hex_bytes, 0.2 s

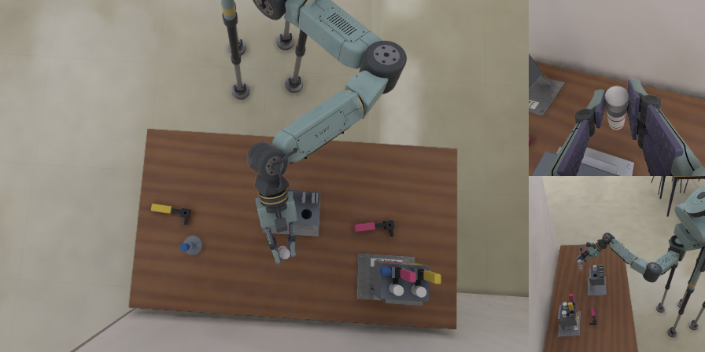R 50 902 -76, 17 56 -81, -98 0 -21, 26. Base. Camera 1146, 0 99 12, 100 0 0

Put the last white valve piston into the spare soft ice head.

78E65966077580685DFFF800800800
